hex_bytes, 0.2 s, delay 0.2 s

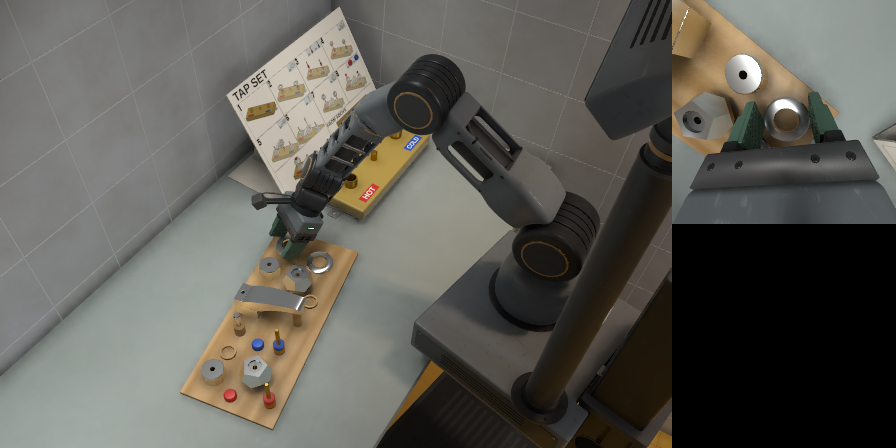R -112 1058 862, -44 87 -21, -43 -1 90, 56. Base. Camera 1938, 0 76 65, 100 0 0

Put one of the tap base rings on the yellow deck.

6BE93661F74680394280B800800800
